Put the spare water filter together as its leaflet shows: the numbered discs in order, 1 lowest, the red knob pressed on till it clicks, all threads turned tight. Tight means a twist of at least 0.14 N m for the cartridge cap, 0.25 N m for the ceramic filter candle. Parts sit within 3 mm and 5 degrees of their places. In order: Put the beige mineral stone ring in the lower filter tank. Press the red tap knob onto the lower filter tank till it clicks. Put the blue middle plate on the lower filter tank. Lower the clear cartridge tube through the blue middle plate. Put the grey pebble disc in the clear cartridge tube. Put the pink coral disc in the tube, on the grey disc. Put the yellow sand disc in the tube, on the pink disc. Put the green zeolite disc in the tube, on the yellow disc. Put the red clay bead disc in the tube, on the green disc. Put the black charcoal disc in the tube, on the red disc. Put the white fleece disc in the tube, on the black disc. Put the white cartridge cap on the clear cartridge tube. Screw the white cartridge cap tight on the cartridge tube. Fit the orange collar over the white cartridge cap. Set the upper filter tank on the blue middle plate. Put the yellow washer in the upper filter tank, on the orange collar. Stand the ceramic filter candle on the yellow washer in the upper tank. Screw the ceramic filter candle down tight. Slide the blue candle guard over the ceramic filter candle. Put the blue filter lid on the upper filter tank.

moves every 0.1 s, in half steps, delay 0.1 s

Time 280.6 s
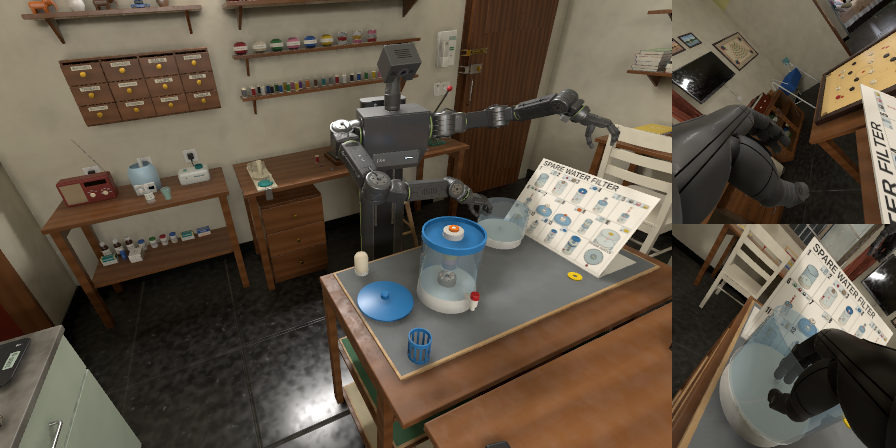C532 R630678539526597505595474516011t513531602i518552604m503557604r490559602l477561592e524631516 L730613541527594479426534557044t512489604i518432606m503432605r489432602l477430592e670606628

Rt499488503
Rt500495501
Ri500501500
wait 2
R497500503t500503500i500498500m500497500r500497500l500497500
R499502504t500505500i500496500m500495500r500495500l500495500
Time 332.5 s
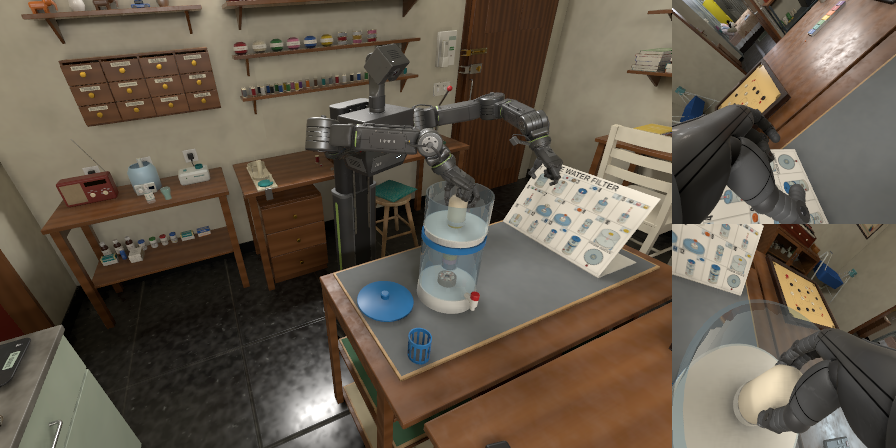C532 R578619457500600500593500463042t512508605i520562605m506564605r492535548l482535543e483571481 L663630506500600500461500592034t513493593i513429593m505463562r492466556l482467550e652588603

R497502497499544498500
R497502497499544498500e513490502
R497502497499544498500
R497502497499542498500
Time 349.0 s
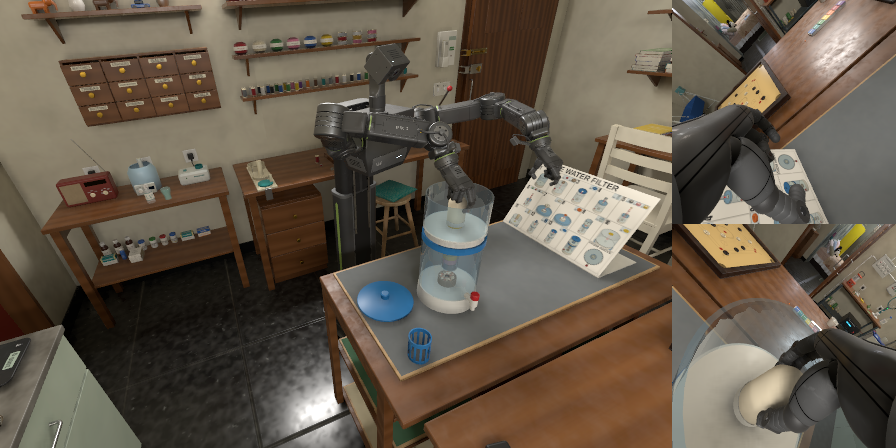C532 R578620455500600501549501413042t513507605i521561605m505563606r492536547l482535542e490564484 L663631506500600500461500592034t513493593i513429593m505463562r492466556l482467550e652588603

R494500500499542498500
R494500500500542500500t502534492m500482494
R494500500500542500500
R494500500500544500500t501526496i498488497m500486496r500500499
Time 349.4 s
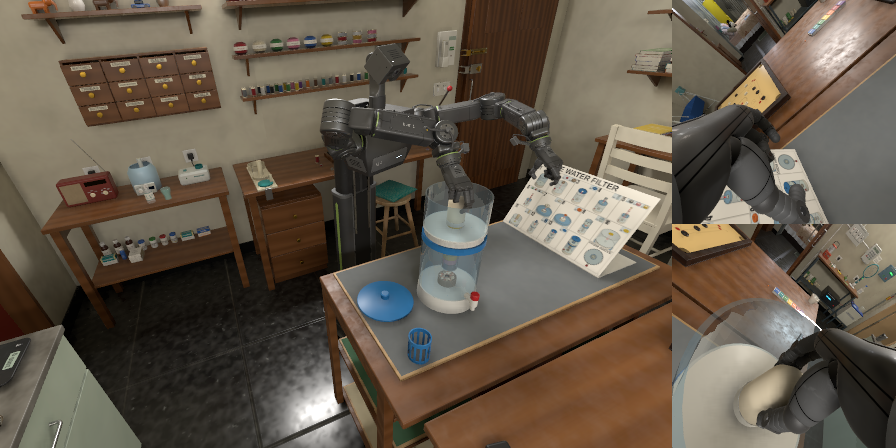C532 R577620455500600501527501404042t513507604i521561605m505563605r492536547l482535542e494562485 L663631506500600500461500592034t513493593i513429593m505463562r492466556l482467550e652588603

R494500500500544500500t501525496m499487496
R496500501500542500500t502528495i497487497m499485496e544482515
R496500501500542500500t502527496i498488497m499486496e546474523
R494500502498542501500e552468530
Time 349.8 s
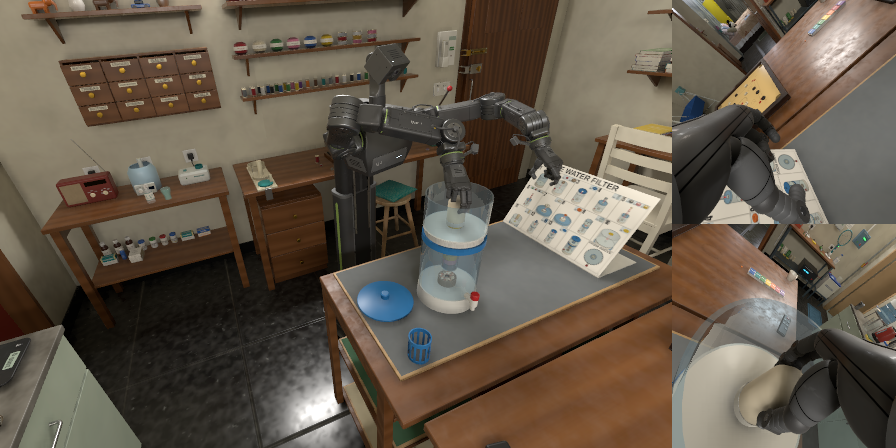C532 R577620455500600501504501400042t513507604i520561605m505563606r492536547l482535542e500560486 L663630506500600500461500592034t513493593i513429593m505463562r492466556l482467550e652588603

R494500502498542501500t502530494i498486496m500485495e553468531
R496500501498540501500t502533493i498484496m500483494e550472531
R496500501500530500500t502535492m500482494
hold
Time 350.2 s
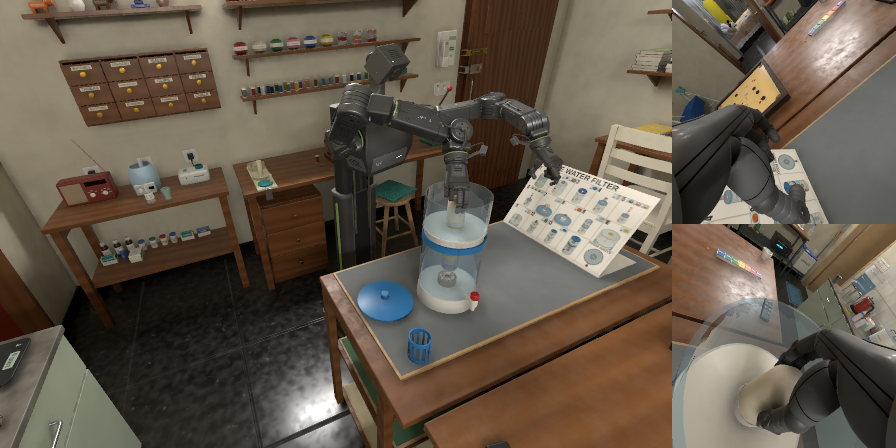C532 R577620455500600500481500402042t512507604i521561605m506563606r492536546l482535542e507555491 L663630506500600500461500592034t513493593i513429593m505463562r492466556l482467550e652588603

R496500501
hold
hold
R496496501t503527496i497488497m499486496
R496490501497498500500t501509500i499496499m500495499
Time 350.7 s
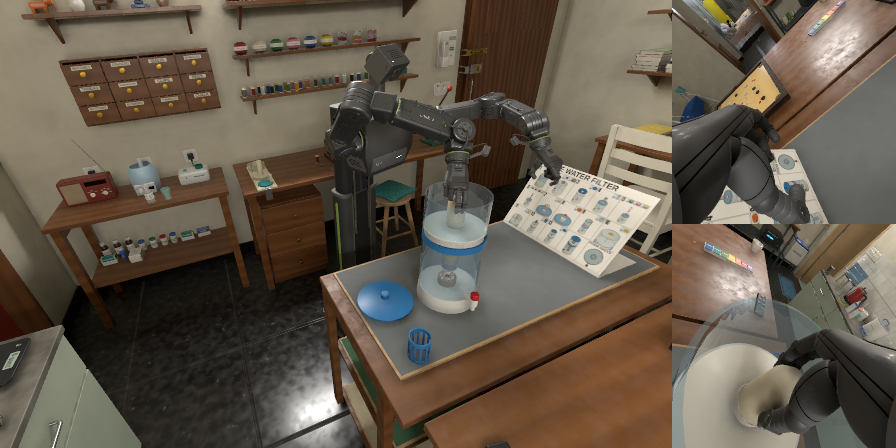C532 R577620455500600501476501403042t512507604i521560605m506563606r492536546l482535542e510554492 L663631506499600500461500592034t513493593i513429593m505463562r492466556l482467550e652588603

R497490503497492500500t500499500i500501500m500501500
R497490503499484498500t500499500
R497492505499472498500t499499500i500502500m500502500
R497496505500456500500t499499500i500502500m500502500e465500493
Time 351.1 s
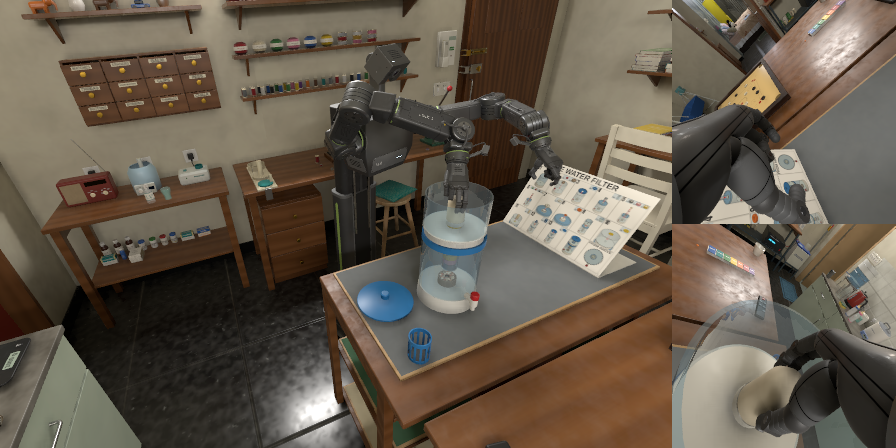C532 R577619455500600500480500402046t512505605i521562605m506564606r492536546l482535542e509553493 L663631505499600500461500592034t513493593i513429593m505463562r492466556l482467550e652588603

R500498506500426500500t500496500i500507500m500507500r500499501l500499501e438518477
R502500506500396500500i499513499m500510499r500497503l500499503e407550456
R501498504500376500500t501499500m499508500r500500504l500498505e391574446
R498498504499366498500t501502500i499505500m499503500r500499503l500500504
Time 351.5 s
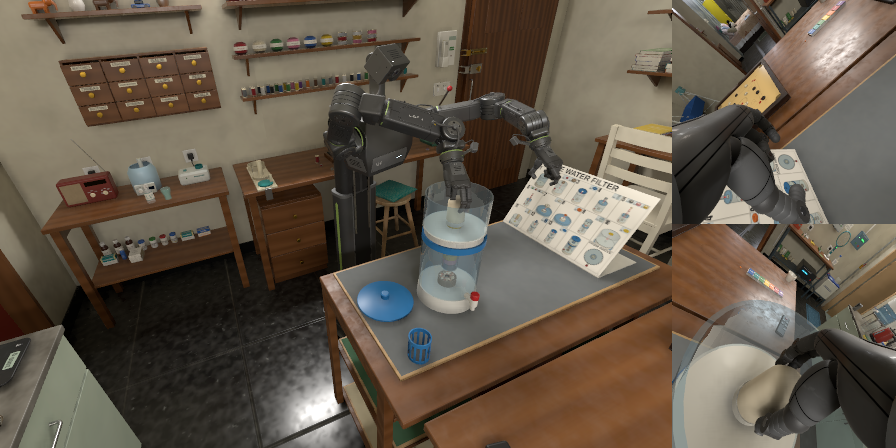C532 R577619455500600500514500401056t512502605i521569605m506571606r492535548l482534543e500555490 L663630506499600500461500592034t513493593i513429593m505463562r492466556l482467550e652588603

R495498504499362498500m499500500r500500505l500500502
R497498505500360497500t500502500l500500501
R498496504500360497500r500500504l500500501
R498496501500360497500t500501500
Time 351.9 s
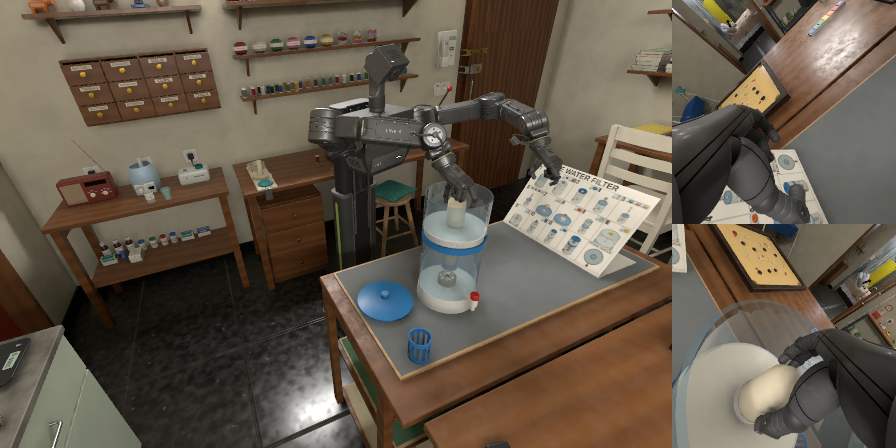C532 R577619456498600501578502437059t513503605i520575605m505574606r492534553l481534547e485568483 L663630505500600500461500592034t513493593i513429593m505463562r492466556l482467550e652588603

R498498501500360497500l500500501
R497498503502360496500l501499502e552560474
R497500505503358497500l501499502
R498498507503364495500e596528489
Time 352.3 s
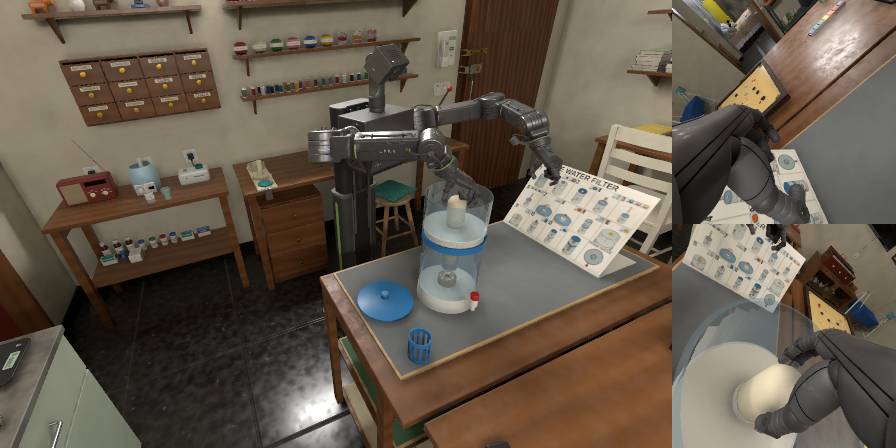C532 R577619456498600500600502508058t513504605i520574605m505574606r492534555l482533548e485580478 L663630505500600500461500592034t513493593i513429593m505463562r492466556l482467550e652588603

R499498508503400495500
R501496507502442496500
hold
hold
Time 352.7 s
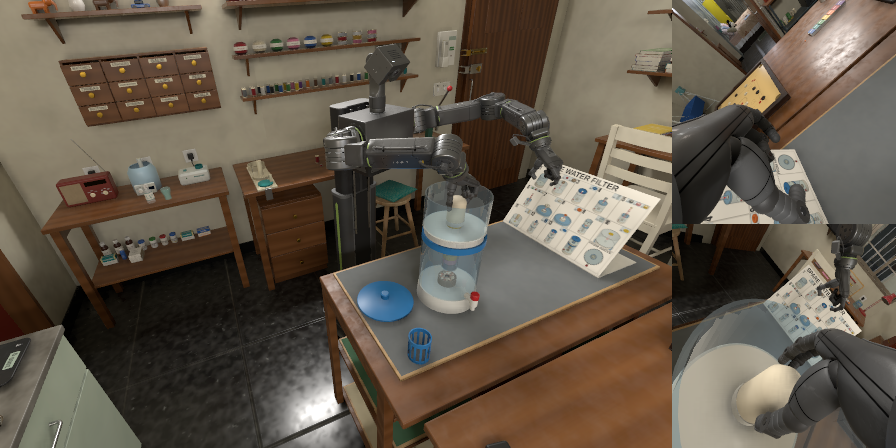C532 R577619457500600501578499563058t513504605i520574605m505574606r492534555l482533550e496583477 L663631505500600500461500592034t513493593i513429593m505463562r492466556l482467550e652588603

hold
hold
R498502504498502501500t500502500i500497500m500497500
R498502504498506501500t500505500i500495500m500495500
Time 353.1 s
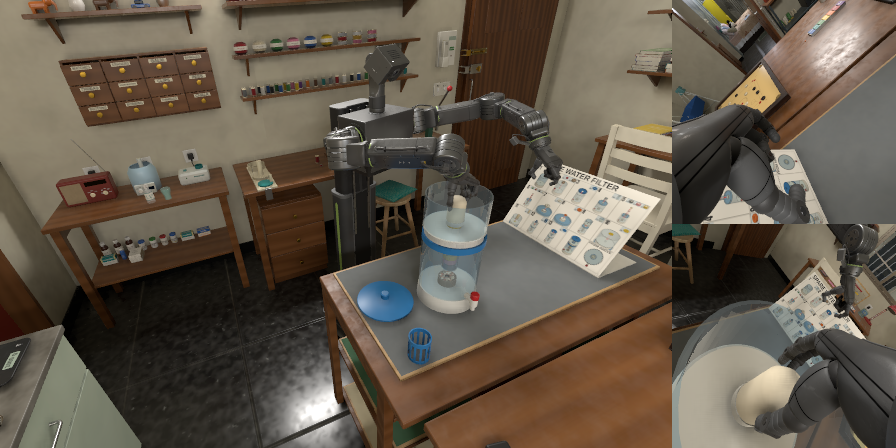C532 R577618457500600501575499566058t513504605i520574605m505574606r492534555l482533550e498583477 L663630506500600500461500592034t513493593i513429593m505463562r492466556l482467550e652588603

R498502504498508501500t500501500m500495500
R497500503500512500500t500499500i500495500m500495500
R500500503500516500500i500495500m500495500
R498500501500522500500i500495500m500495500
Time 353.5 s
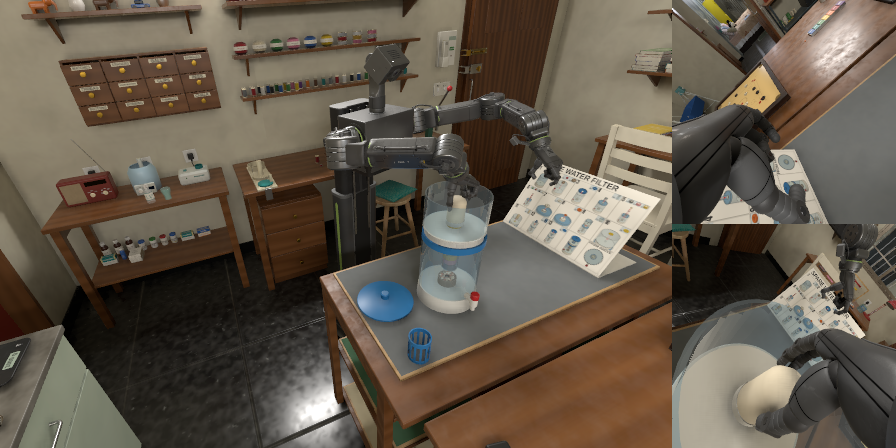C532 R577619457500600500578500563052t512504604i520569605m505569606r492534555l482533550e496583477 L663630505500600500461500592034t513493593i513429593m505463562r492466556l482467550e652588603

R500500500500530500500i500495500m500494500
R498502501500538500500i500495500m500494500
R500504500499546498500i500495500m500499500e469488503
R500504500499548498500i500495500
